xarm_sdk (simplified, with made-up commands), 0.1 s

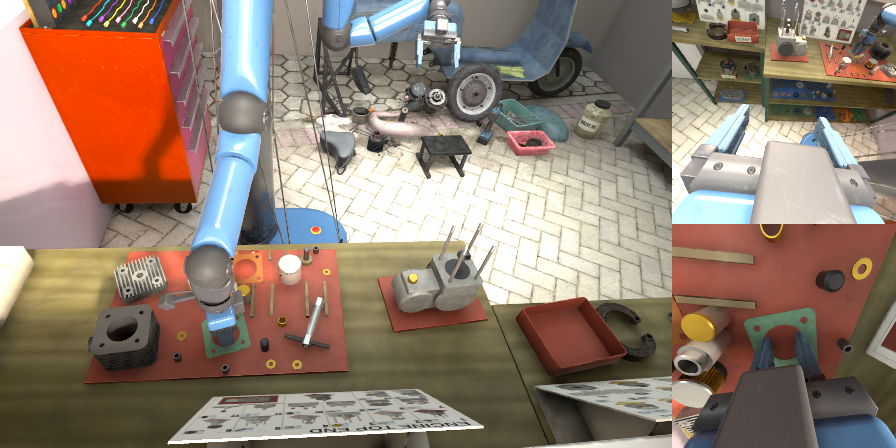R 258 -659 21, 1 0 -100, 71 -70 0, 33. L 408 190 307, 33 -77 -54, -92 -39 0, 94. Base. Camera 587 -961 803, -24 65 -72, 90 43 8
right.set_servo_cartesian([257.7, -659.3, 20.8, 179.9, -0.4, 45.4])
right.set_gripper_position(295)
left.set_servo_cartesian([407.6, 189.5, 307.0, -179.8, -57.1, -67.1])
left.set_gripper_position(850)
base.move(0.0, 0.0, 0.0)

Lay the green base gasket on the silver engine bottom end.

right.set_servo_cartesian([257.7, -659.3, 21.0, 179.9, -0.4, 45.4])
right.set_gripper_position(309)
left.set_servo_cartesian([407.6, 189.6, 307.0, -179.8, -57.1, -67.1])
